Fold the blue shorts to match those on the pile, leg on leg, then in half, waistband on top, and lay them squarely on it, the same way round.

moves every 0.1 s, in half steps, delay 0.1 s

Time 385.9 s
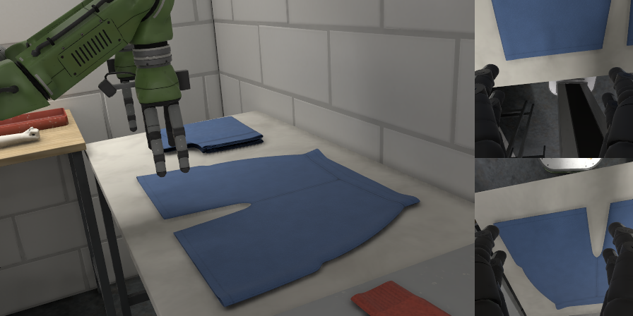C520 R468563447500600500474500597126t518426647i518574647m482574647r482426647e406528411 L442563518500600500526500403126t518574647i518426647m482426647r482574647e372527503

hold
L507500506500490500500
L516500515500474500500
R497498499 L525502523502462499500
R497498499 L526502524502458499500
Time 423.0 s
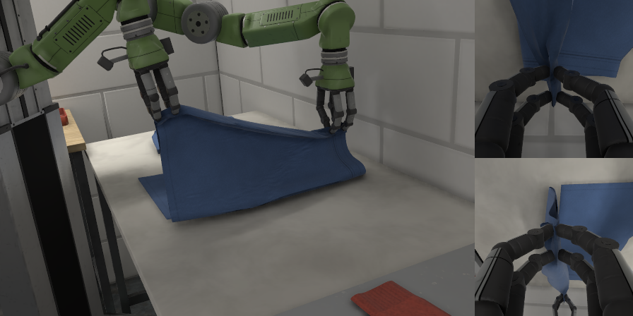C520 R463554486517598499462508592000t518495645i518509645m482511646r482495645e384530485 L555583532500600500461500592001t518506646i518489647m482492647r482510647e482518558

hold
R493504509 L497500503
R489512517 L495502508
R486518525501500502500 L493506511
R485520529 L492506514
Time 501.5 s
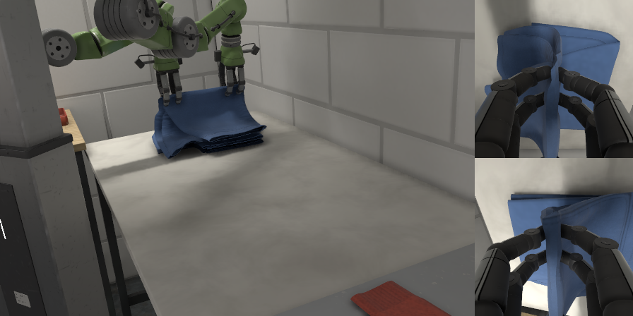C520 R491577633492598520535521409002t519491645i518509645m482509646r482490646e463525551 L445577616500600500464500593000t517507646i518491646m482489645r482507644e381526575

R486528531499500498500 L484528532
R486528531497500499500 L486528531
R486526531497500499500 L486526531
R488524530 L487526528
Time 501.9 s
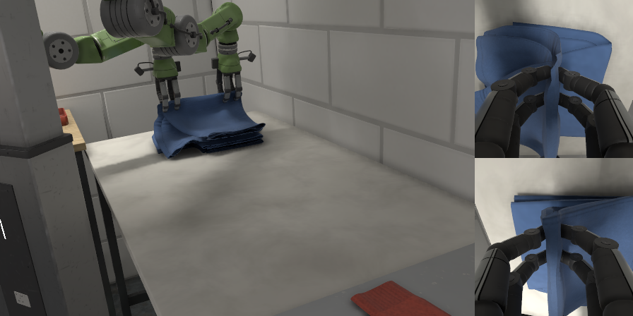C520 R489584640493598518535519408002t519491645i518509645m482509646r482490646e463524558 L443583623500600500464500593000t517507646i518491646m482489645r482507644e381528577

R487524528499500498500 L487526528
R488522526497500499500 L486524526
R488522524 L488522524
R489520523499500498500 L488520524
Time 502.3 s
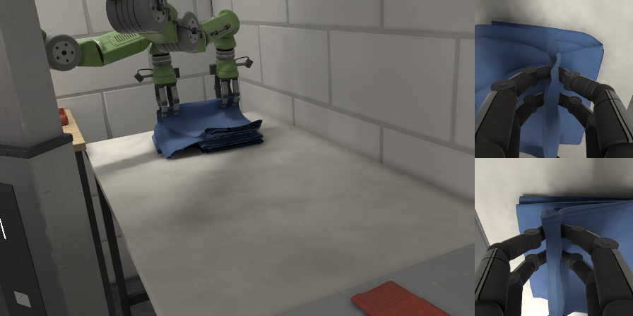C520 R486590646493599515535517408002t519491645i518509645m482509646r482490646e463522564 L440589629500600500464500593000t517507646i518491646m482489645r482508644e381529579

R489520523499500498500 L489520521
R489518523499500498500 L491518521
R490516519497500499500 L490516519
R491512516 L491514516
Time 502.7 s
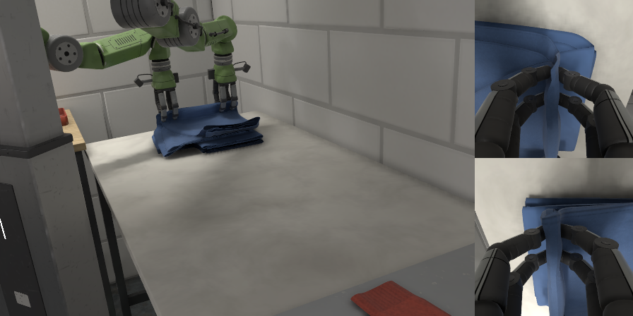C520 R484594651494599514535515407002t519491645i518509645m482509646r482490646e463519569 L438593633500600500464500593000t517507646i518491646m482489645r482508644e381530581

R493510515499498498500 L493512515
R494510513 L492512514
R495508508 L493508511
R495502504
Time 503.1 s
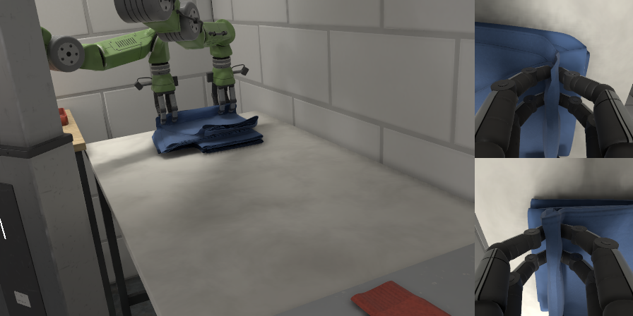C520 R483596654495599513536514408002t519491645i518509645m482509646r482490646e463517573 L437596636500600500464500593000t517507647i518491646m482489645r482508644e381531583

hold
L497498499
R499498498
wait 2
R498500501 L498500501
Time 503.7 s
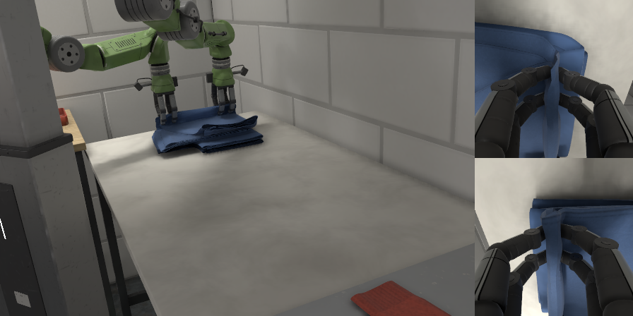C520 R483596654495599513536514408002t519491645i518509645m482509646r482490646e463516574 L437596637500600500464500593000t517507647i518491646m482489645r482508644e381531583

R496500501 L494502502
R495502504 L493504505
R495502504 L493504505
R495502504 L494504507
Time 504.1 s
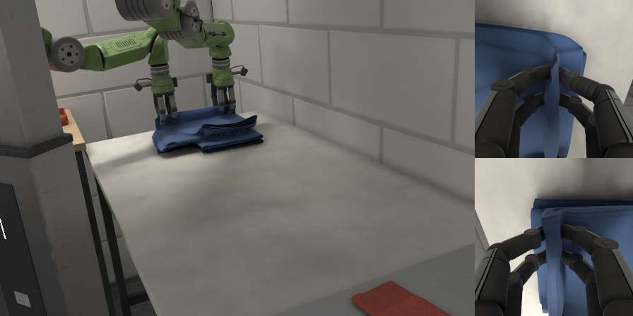C520 R483597655495599513536514408002t519491645i518509645m482509646r482490646e463515575 L437597637500600500464500593000t517507646i518491646m482489645r482508644e381531583

R494500502500500500500t500525485i500462474m500461472r500539473 L493504505t502470480i500541470m500538474r500466477
R496500501t500513493i500476486m500475485r500525485 L495502504t502484489i500527483m500524485r500479488
Rt500487501i500507499m500507499r500494499 Lt501513499i500494498m500494499r500510501
R497498499t500469502i500531501m500531501r500470501 Lt501532501i500469501m500471501r500532503
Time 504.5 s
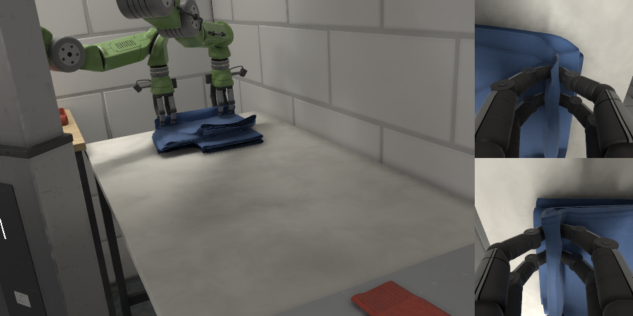C520 R482597656495599513536514408004t519490645i518509645m482509646r482490646e463515576 L436597639500600500464500593000t518508646i518492646m482489645r482508644e381531584

Rt500467501i500536501m500535501r500465501 Lt501535501i500462501m500466501r500536502
Ri500529501m500528500r500471500 Li500471501m500473501r500529501
Rt500493500i500512500m500512500r500488500 Lt500509500i500488500m500489500r500512500
Ri500505500m500505500r500498500 Lt500501500m500498500r500502500
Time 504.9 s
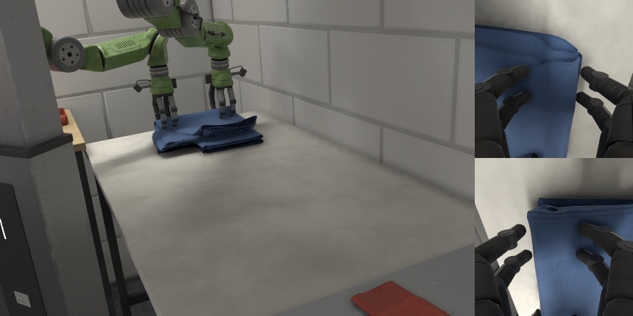C520 R482597656495599513536514408070t519456646i518542646m482542646r482456646e463515576 L436598639500600500464500593070t519543647i518458647m482457646r482543647e381531584

Rm500502500
R499498498i500501500m500501500 Li500501500
Rr500501500 L498498501
R497496499
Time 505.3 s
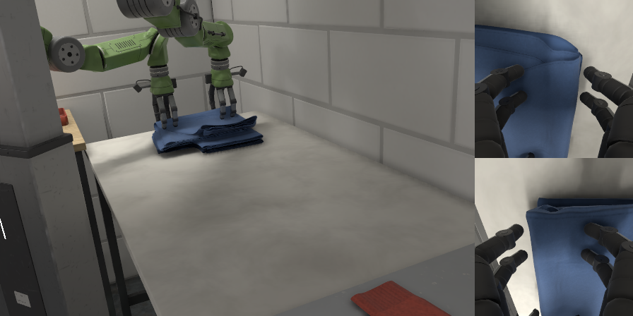C520 R482597656495599513536514408072t519456647i518544646m482544647r482456647e463514576 L436597639500600500464500593071t519543647i518457647m482457646r482544647e381531584

R497496499i500499500
Rm500499500 L497498499
hold
R497496499 L498498501
R498496501
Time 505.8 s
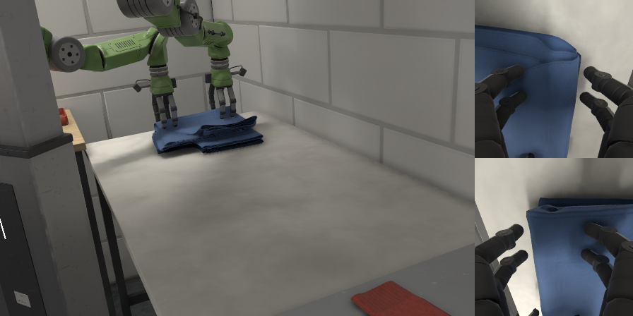C520 R482597656495599513536514408071t519456647i518543646m482544647r482456647e463514577 L435597639500600500464500593070t519543647i518457647m482457646r482543647e381531584

L498498501
hold
R497496499 L498498501
hold
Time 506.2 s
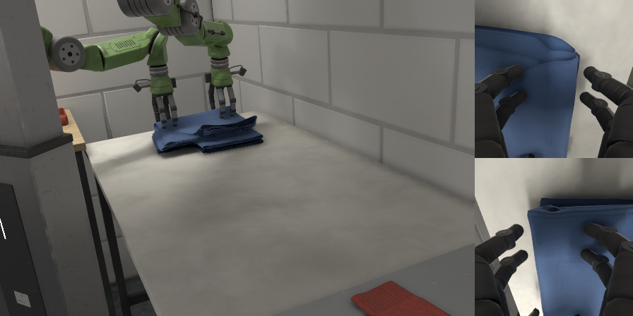C520 R482597657495599513536514408071t519456647i518543646m482543647r482456647e463514577 L435597640500600500464500593070t519543647i518457647m482457646r482543647e381531584

R497496499
L500498500
R497496499 L498498501
L498498501
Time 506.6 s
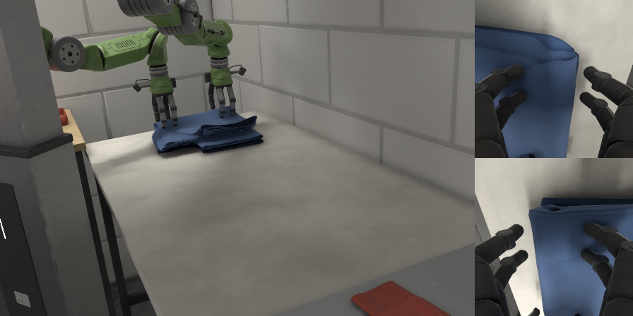C520 R481596657495599513536514408071t519456647i518543646m482543647r482457647e463513577 L435597640500600500464500593070t519543647i518457647m482457646r482543647e381531584

R497496499
L498498501
R498496501
hold
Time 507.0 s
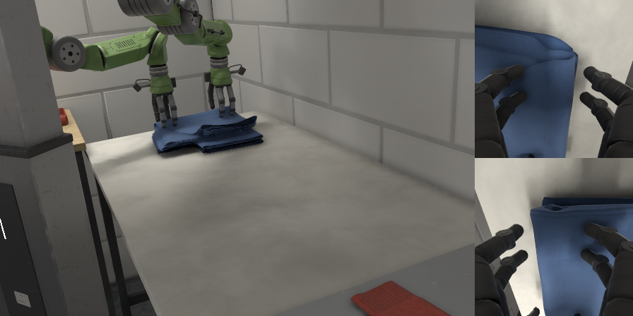C520 R481596658495599513536514408071t519456647i518543646m482543647r482457647e463513578 L435597640500600500464500593070t519543647i518457647m482457646r482543647e381531585

L497498499
R499496498 L498498501
hold
hold
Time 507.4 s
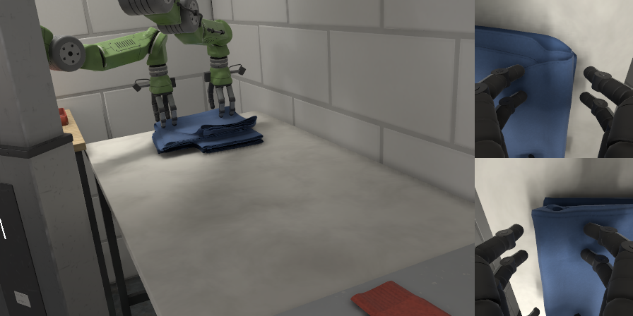C520 R481596658495599513536514408071t519456647i518543646m482543647r482457647e463512578 L435597641500600500464500593070t519543647i518457647m482457646r482543647e381531585

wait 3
R498496494 L499496496
hold
R498496494
hold
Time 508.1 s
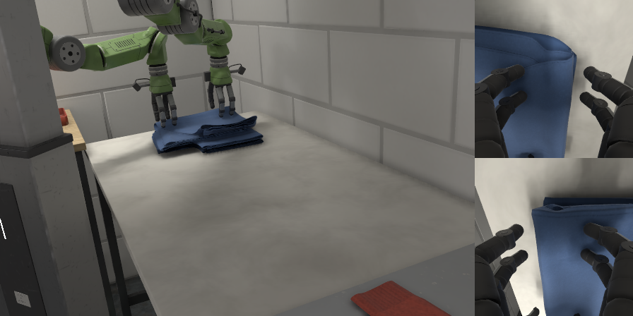C520 R481595658495599513536514408071t519456647i518543646m482543647r482457647e463513578 L435597640500600500464500593070t519543647i518457647m482457646r482543647e381531585

hold
R499492496t500497500i500503500m500503500r500497500 L499492498t500503500i500497500m500497500r500503500
R500486494t500492500i500508500m500509500r500492500 L499486496t500509500i500491500m500492500r500508500
R501480491t500487500i500514500m500514500r500486500 L500480496t500514500i500486500m500486500r500513500
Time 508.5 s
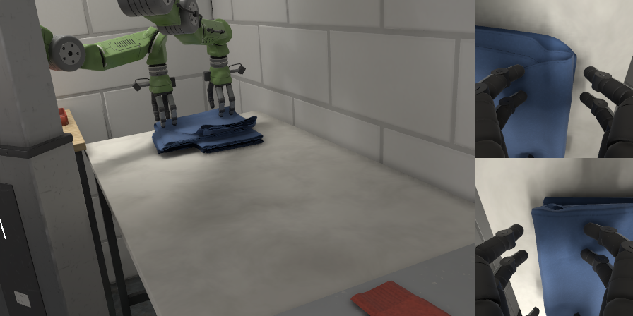C520 R481595658495599513536514408074t519455647i518545646m482545647r482455647e463513577 L435596641500600500464500593073t519545647i518455647m482455646r482545647e381530584

R503476490t500484500i500517500m500517500r500483500 L500476494t500516500i500483500m500483500r500516500
R504474488502500499500t500484500i500518500m500517500r500482500 L499472492t500515500i500483500m500482500r500518500
R506472483t499485501i500517500m500517500r500483500 L499470492t500514501i500483500m500483500r500518500
R508470480t499491501 L499468492i500489499
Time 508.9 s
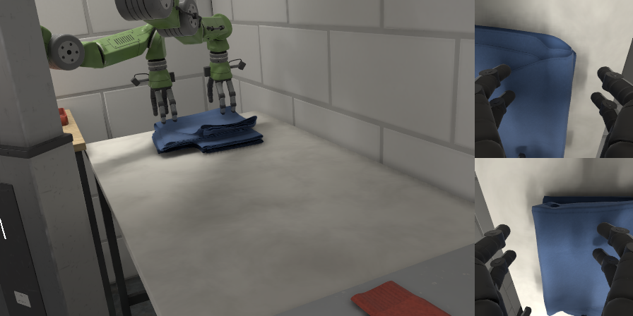C520 R482590656495599514536515408116t519434647i518566647m482566647r482434647e462515573 L435591640500600500464500593115t519565647i518434647m482434647r482566647e381529584

R509468478501500502500t500493499 L500464489t500508499
R511466472t500497499m500501500r500499500 L499464485t500504499
R514466469503500501500 L500462483t500502499i500499500
R516464464 L499460481
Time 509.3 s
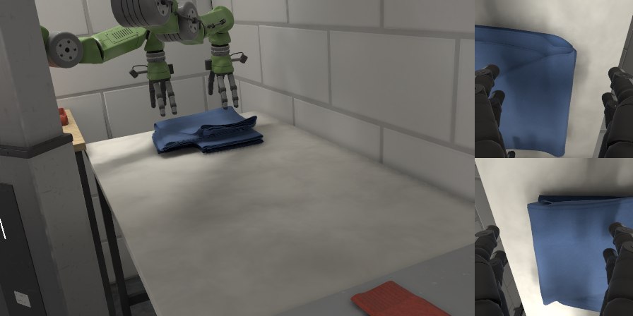C520 R484583651494599515536516408126t518426647i518574647m482574647r482426647e463518568 L435584637500600500464500593126t519575647i518427646m482426647r482574647e380527582

R519464459 L499458479t500499500
R521464454 L499458475
R524466450501500502500 L500458472
R527466445 L501458470
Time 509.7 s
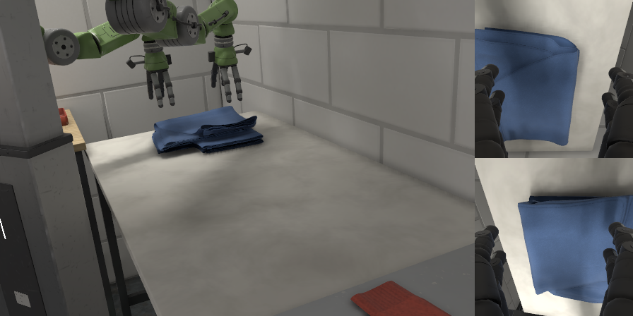C520 R488576643494599516535517408126t518425647i518574647m482574647r482426647e463520560 L435576633500600500464500593126t519574647i518426647m482426647r482574647e379525580

R529464440 L501458468
R529466436500500500500 L500460466
R533468434 L499460464
R532470432501500502500 L501462463
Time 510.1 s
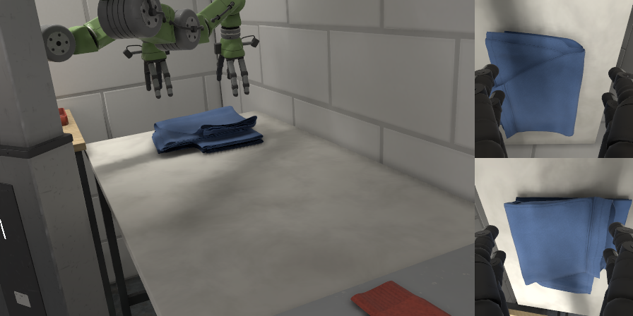C520 R495569629494598518535519408126t518425647i518574647m482574647r482426647e464521551 L435566626500600500464500593126t519574647i518426647m482426647r482574647e378522577

R534472430 L501464463
R534474430500500500500 L501466463
R534474430500500500500 L501466461
R532476432e501488463 L499468462e497492493
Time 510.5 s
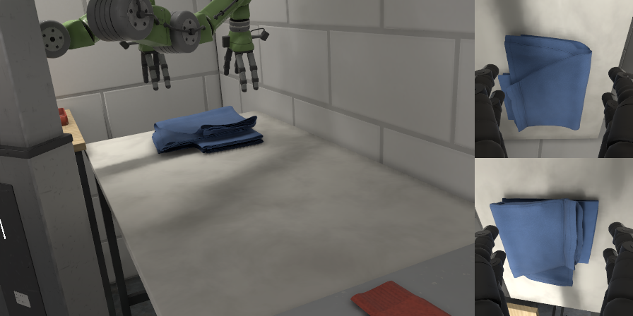C520 R502564617493598519535520409126t518425647i518574647m482574647r482426647e464521542 L436560619500600500464500593126t519574647i518426647m482426647r482574647e376519574

R531480435500500500500 L499472464
R529482440 L501474468
R527484445500500500500 L500478470
R521486454e502498489 L499480475e495478491
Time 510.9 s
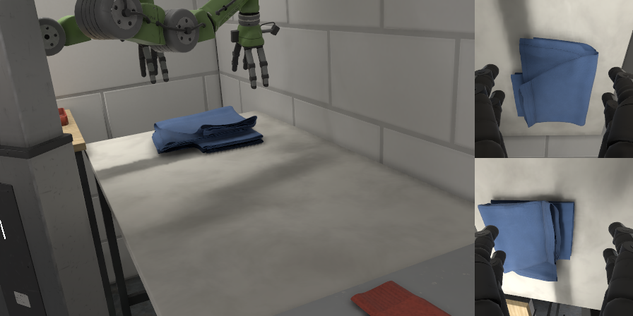C520 R509559603493598520535521409126t518425647i518574647m482574647r482426647e464519535 L436554611500600500464500593126t519574647i518426647m482426647r482574647e375517571

R518490461e504504492 L499486479e495484493
R509494478 L500490487
R503496490
hold
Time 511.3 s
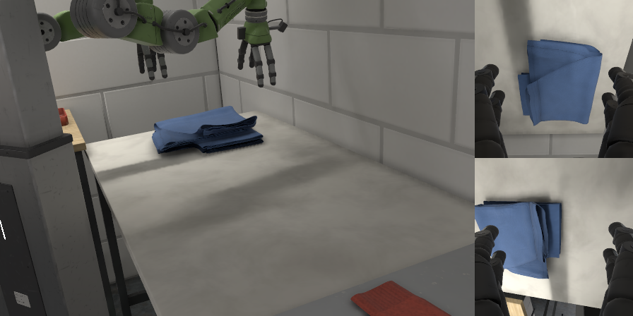C520 R512558597493598520535521409126t518425647i518574647m482574647r482426647e464520533 L437552609500600500464500593126t519574647i518426647m482426647r482574647e374515570

L497500499
hold
hold
R496498500
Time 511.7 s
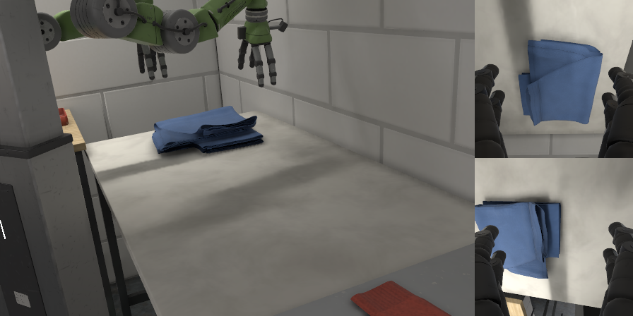C520 R512558597493598519535521409126t518425647i518574647m482574647r482426647e464520533 L436552609500600500464500593126t519574647i518426647m482426647r482574647e374515570

L497500499
hold
R498500501
hold
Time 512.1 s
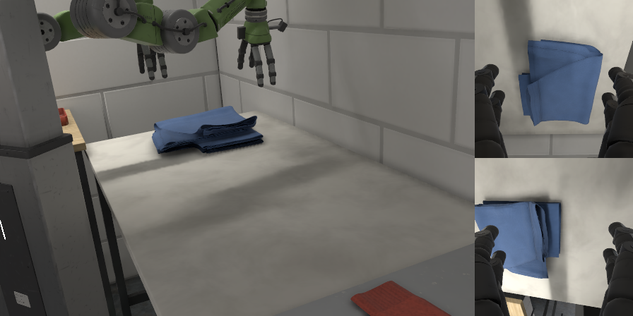C520 R511558598493598519535521409126t518425647i518574647m482574647r482426647e464520533 L436552609500600500464500593126t519574647i518426647m482426647r482574647e374515570

hold
R497500499 L497502499
R497510497e499500498 L497512497e503514501
R497526497e499510496 L497526499e500526500
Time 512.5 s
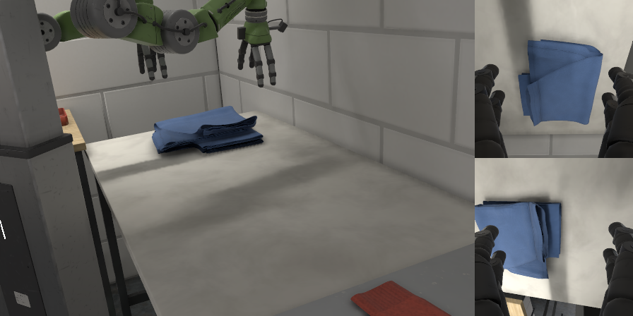C520 R511560598493598519535521409126t518425647i518574647m482574647r482426647e464520533 L436554609500600500464500593126t519574647i518426647m482426647r482574647e374516570

R497530499e500520500 L497528499e500528500
R497526499e503524501 L497526499e501526502
R500520500e503522501 L497522499e503524501
R499522498e503524501 L497522499e503524501
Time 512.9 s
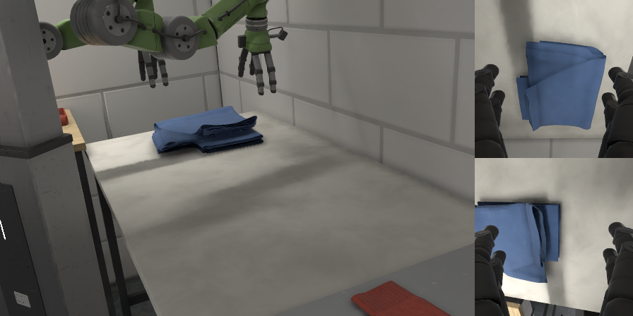C520 R511565598493598519535521409126t518425647i518574647m482574647r482426647e464524533 L436559609500600500464500593126t519574647i518426647m482426647r482574647e374521570

R497522499e503524501 L497522499e503524501
R497524499e503524501 L497524499e503524501
R497522499e503524501 L497522499e503522501
R497522499e503524501 L497524499e503524501
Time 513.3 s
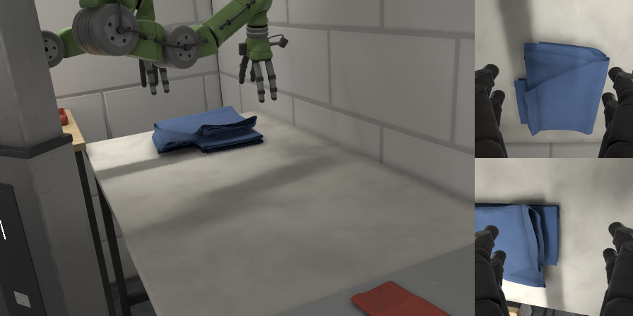C520 R511570598493598519535521409126t518425647i518574647m482574647r482426647e464530533 L436564609500600500464500593126t519574647i518426647m482426647r482574647e374526570

R497522499e503524501 L497522499e503524501
R497524499e503524501 L497524499e503524501
R499522498e503524501 L499522498e503522501
R499520498e503522501 L497522499e503522501
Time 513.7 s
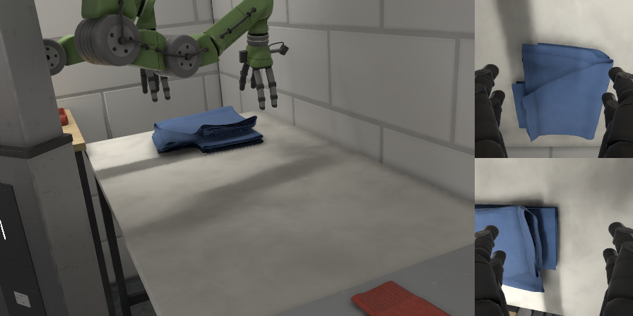C520 R511575598493598519535521409126t518425647i518574647m482574647r482426647e464535533 L436569609500600500464500593126t519574647i518426647m482426647r482574647e374531570

R497520499e503522501 L497520499e503522501
R497520499e503522501 L497520499e503522501
R497522499e503524501 L497524499e503524501
R497524499e503524501 L497524499e503524501
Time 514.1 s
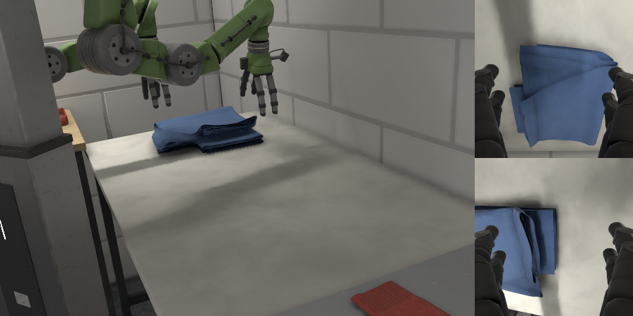C520 R511580598493598519535521409126t518425647i518574647m482574647r482426647e464539533 L436574609500600500464500593126t519574647i518426647m482426647r482574647e374536570

R497522499e503522501 L497522499e503522501
R497518499e503520501 L499520498e503520501
R499518498e503520501 L499520498e503520501
R499518498e503520501 L497518499e503520501
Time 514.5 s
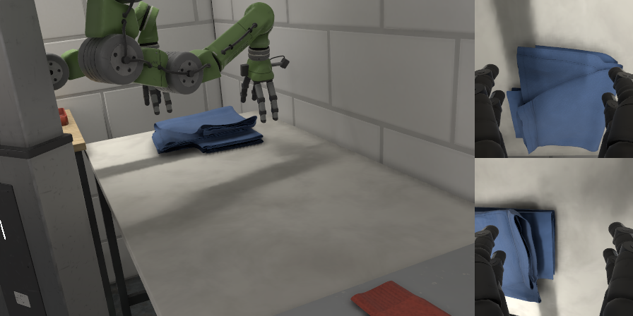C520 R512585598493598519535521409126t518425647i518574647m482574647r482426647e464544533 L436579609500600500464500593126t519574647i518426647m482426647r482574647e374541570

R497520499e503520501 L497518499e501520502
R497518499e503520501 L497518499e501520502
R497520499e503520501 L497520499e503520501
R497518499e503520501 L497520499e503520501
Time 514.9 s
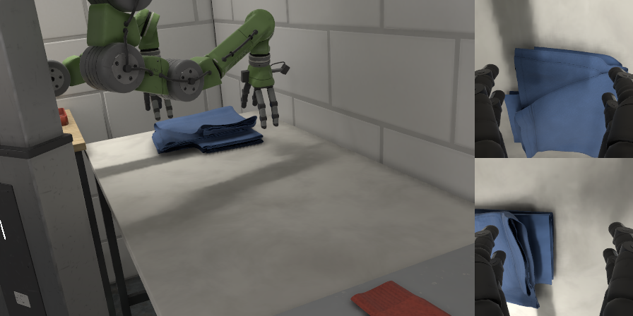C520 R511588598493598519535521409126t518425647i518574647m482574647r482426647e464548533 L436582609500600500464500593126t519574647i518426647m482426647r482574647e374545570

R497518499e503520501 L497520499e503520501
R497516499e503520501 L497516499e503518501
Re503514503 L497508499e503512501
Re503508503 Le503504501
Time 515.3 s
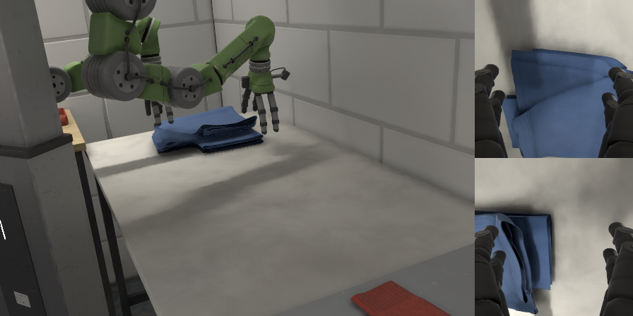C520 R511592598493598519535521409126t518425647i518574647m482574647r482426647e464552533 L436586609500600500464500593126t519574647i518426647m482426647r482574647e374549570

hold
hold
Rt500501500m500499500r500501500
R495498498503500501500t500507500i500494500m500494500r500506500
R492496496t500512500i500488500m500488500r500512500
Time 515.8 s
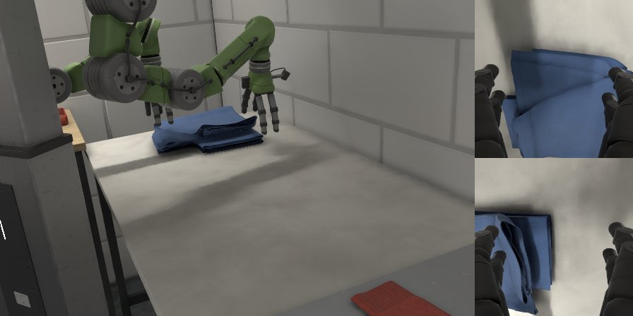C520 R511591598493598520535521409126t518428647i518572647m482572647r482428647e464552533 L436586609500600500464500593126t519574647i518426647m482426647r482574647e374549570

R489494493503500501500t500511500i500489500m500489500
R489492493504500500500t500509499i500490499m500490499r500510499
R486494492505500502500t500506499i500490499m500490499r500510499
R485494493505500502500t500505500i500489500m500489500r500511500
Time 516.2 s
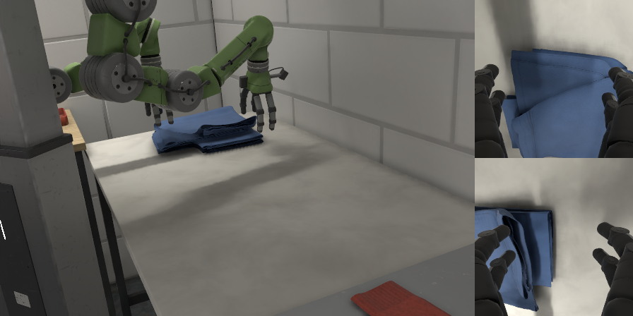C520 R509590597492597523535524409099t518442646i518557647m482557647r482443647e462553531 L436586609500600500464500593126t519574647i518426647m482426647r482574647e374549570

R483492494505500502500t500505500i500488500m500488500r500512500
R483492494507500502500t500507500i500488500m500488500r500512500
R483492494508500504500t500508500i500488500m500488500r500512500
R481494494508500504500t500509500i500488500m500488500r500512500
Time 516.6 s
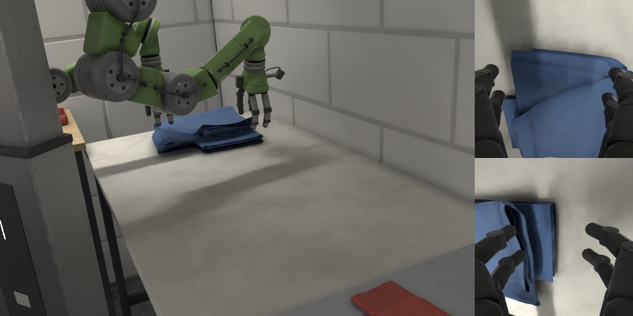C520 R506589596490596527534529411076t518450646i518542647m482542647r482457647e460554528 L436586609500600500464500593126t519574647i518426647m482426647r482574647e374549570

R478494493508500504500t500509500i500488500m500488500r500512500
R476494494508500504500t500509500i500495500m500495500r500505500
R477494496508500504500t500509500i500495500m500495500r500505500
R478494498508500504500t500511500
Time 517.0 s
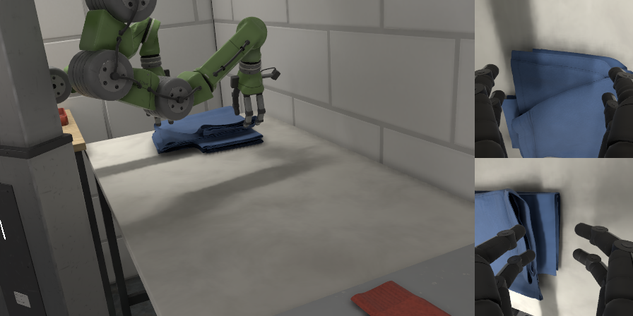C520 R502588595488594532533535412055t518461646i518533647m482533647r482467647e457556525 L436586609500600500464500593126t519574647i518426647m482426647r482574647e374549570

R478496498508500504500t500507500i500488498m500488498r500512498
R476498498510500503500t500501500i500499500m500499500r500502500
R476498498510498503500t500501500i500499500m500499500r500501500
R476498498508500504500t500502500i500504501m500504501r500496501
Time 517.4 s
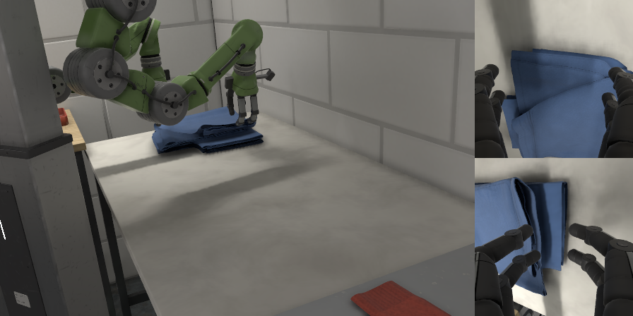C520 R497587595486591538533541415044t518467646i518528646m482528646r482473646e454558522 L436586609500600500464500593126t519574647i518426647m482426647r482574647e374549570

R477498500508500504500
R475500503510500505500m500502500r500498500
R475502503508500505500
R478502504508500504500
